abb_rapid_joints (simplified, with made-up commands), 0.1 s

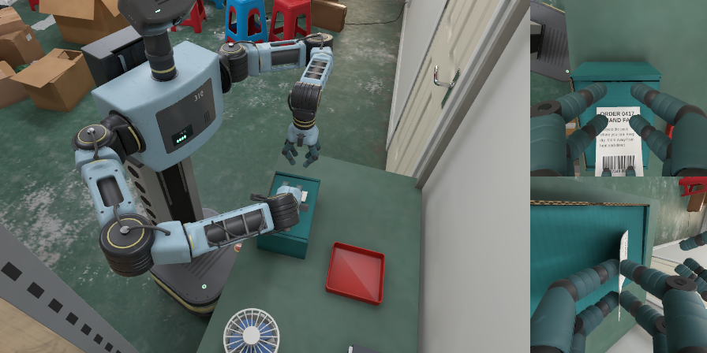R joints 89 31 -95 92 128 -59 -64, 432 44 165, -27 65 -71, -27 65 71, 0, tips 19 -5 130, 19 7 129, -19 7 131, -19 -5 130. L joints 91 56 -82 127 -85 97 93, 379 173 187, 2 1 -100, 93 37 3, 21, tips 19 19 131, 19 -19 131, -19 -19 131, -19 19 131. Torso joints 671. Base. Camera 703 -455 911, -38 53 -76, 80 60 1
T_ROB_R: MoveAbsJ [88.6,30.9,-94.8,92.3,128.2,-59.2,-63.9], v10, fine, tool0;
T_ROB_R: g_MoveTo 0.0;
T_ROB_R: Set_thumb [19.0,-4.7,129.7];
T_ROB_R: Set_index [18.6,7.5,129.4];
T_ROB_R: Set_middle [-18.6,6.5,131.0];
T_ROB_R: Set_ring [-18.6,-5.2,130.5];
T_ROB_L: MoveAbsJ [91.2,55.8,-81.6,126.7,-85.4,97.1,93.0], v10, fine, tool0;
T_ROB_L: g_MoveTo 21.3;
T_ROB_L: Set_thumb [18.6,18.7,130.9];
T_ROB_L: Set_index [18.6,-18.8,131.1];
T_ROB_L: Set_middle [-18.6,-18.8,131.0];
T_ROB_L: Set_ring [-18.6,19.1,131.1];
Set_torso [671.4];
Set_base [0.0,0.0,0.0];

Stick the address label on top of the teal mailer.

T_ROB_R: MoveAbsJ [86.2,31.9,-95.1,91.1,127.3,-59.2,-66.7], v150, fine, tool0;
T_ROB_R: g_MoveTo 0.3;
T_ROB_R: Set_thumb [19.0,0.2,127.5];
T_ROB_R: Set_index [18.6,-1.2,125.2];
T_ROB_R: Set_middle [-18.6,-7.4,124.6];
T_ROB_R: Set_ring [-18.6,5.6,125.3];
T_ROB_L: MoveAbsJ [90.8,53.5,-82.2,125.4,-86.3,96.6,93.9], v100, fine, tool0;
T_ROB_L: g_MoveTo 21.6;
T_ROB_L: Set_thumb [18.6,18.9,131.0];
T_ROB_L: Set_index [18.6,-19.0,131.2];
T_ROB_L: Set_middle [-18.6,-19.1,131.1];
T_ROB_L: Set_ring [-18.6,19.4,131.2];
Set_base [0.2,0.0,0.0];
